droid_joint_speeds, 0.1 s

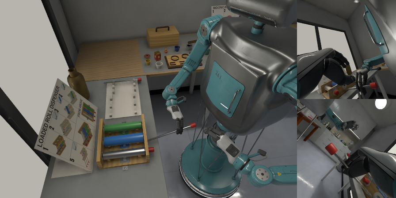R joints -1 27 -31 106 87 -43 -75, 315 -19 829, 14 56 -82, 20 79 58, 0, tips 15 43 123, 21 52 125, 4 52 124. L joints -28 43 -2 123 -46 49 99, 254 133 968, 4 -85 -52, -47 44 -77, 39, tips 15 -20 125, 21 -74 125, 4 -74 125. Torso joints 349. Base. Camera 650 472 1660, -24 -66 -71, -93 37 -4

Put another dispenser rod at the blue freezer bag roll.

[0.00, 0.00, 0.00, 0.00, 0.00, 0.00, 0.00, 1.00, 0.000, 0.000, 0.000, 0.000, 0.000, 0.000, 0.000, 0.000, 0.000, 0.61, 0.15, -0.65, -0.01, -0.53, -0.09, 0.14, 0.58, 0.000, 0.000, 0.000, 0.000, 0.000, 0.000, 0.000, 0.000, 0.000, 0.000, 0.000, 0.000, 0.00]
